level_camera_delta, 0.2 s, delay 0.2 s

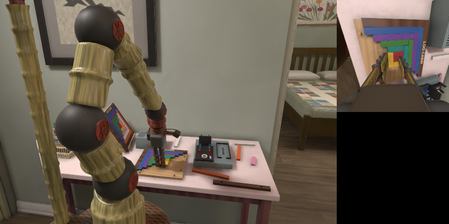R -39 556 926, 5 96 28, 18 -28 94, 33. Base. Camera 596, 0 33 94, 100 1 0

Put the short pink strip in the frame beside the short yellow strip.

R501498498 B500500500
